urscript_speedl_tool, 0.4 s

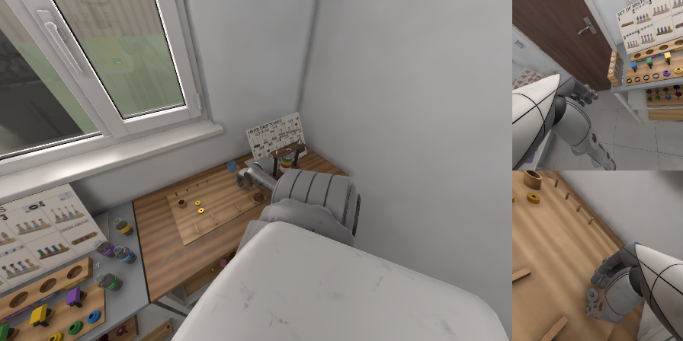R -64 741 634, 0 100 0, -80 0 60, 33, tips 15 26 134, 26 76 136, 7 75 135, -11 43 71. L -571 402 -387, 0 100 0, 91 0 -41, 104, tips 9 10 133, 25 -112 135, 6 -113 135, -11 -113 131. Base. Head -66 44. Camera 774, 0 70 72, 100 0 0

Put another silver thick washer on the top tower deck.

speedl(in_tool([0.001, -0.001, 0.021, 0.00, 0.00, 0.00]), a=5) # right
rq_move(204) # right
set_thumb([0.003, 0.013, 0.000]) # right
set_index([0.000, -0.018, -0.002]) # right
set_middle([0.000, -0.017, 0.000]) # right
set_ring([0.000, 0.000, 0.000]) # right
speedl(in_tool([0.000, 0.000, 0.000, 0.00, 0.00, 0.00]), a=5) # left
rq_move(0) # left
set_thumb([0.000, 0.000, 0.000]) # left
set_index([0.000, 0.000, 0.000]) # left
set_middle([0.000, 0.000, 0.000]) # left
set_ring([0.000, 0.000, 0.000]) # left
set_base([0.000, 0.000, 0.000])
set_head([0.00, 0.00])
